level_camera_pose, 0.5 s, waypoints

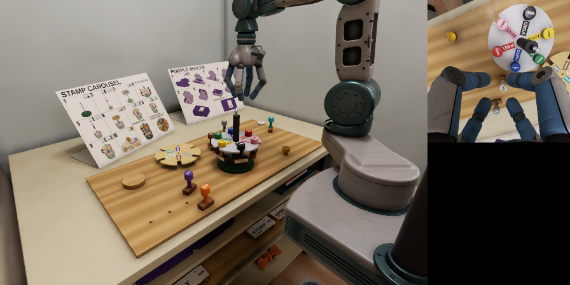R 99 208 815, -1 100 1, -91 -1 41, 40, tips 0 -30 158, 29 0 157, 0 30 157, -29 0 158. Base. Camera 452, -1 43 90, 100 2 0
R525552454499600501409499541040t500500500i500500500m500500500r500500500 B500500500

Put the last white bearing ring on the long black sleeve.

R543571497500600501409500541041r499500500
